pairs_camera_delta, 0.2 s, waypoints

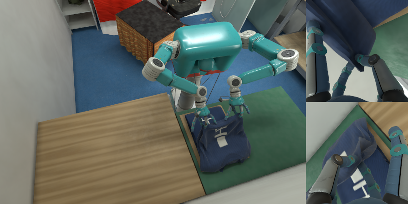R 301 144 1013, 21 95 23, -21 -19 96, 2, tips 0 -7 121, 75 0 122, 0 8 120, -76 0 122. L 516 84 1050, 21 95 24, -20 -20 96, 2, tips 0 3 122, 83 0 119, 0 -12 121, -76 0 121. Base. Camera 1132, 0 -50 -86

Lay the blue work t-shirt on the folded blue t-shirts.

R: position x=-1 y=-2 z=+5 rotation rx=+0.0 ry=-0.1 rz=-0.2 grip=-2 thumb thumb_x=+0 thumb_y=+27 thumb_z=-24 index index_x=+0 index_y=+0 index_z=+0 middle middle_x=+0 middle_y=-35 middle_z=-34 ring ring_x=+0 ring_y=+0 ring_z=+0 | L: position x=-1 y=-2 z=+5 grip=-2 thumb thumb_x=+0 thumb_y=-28 thumb_z=-25 index index_x=+1 index_y=+0 index_z=-2 middle middle_x=+0 middle_y=+36 middle_z=-33 ring ring_x=+0 ring_y=+0 ring_z=+0 | base forward=+0 left=+0 turn_left=+0.0
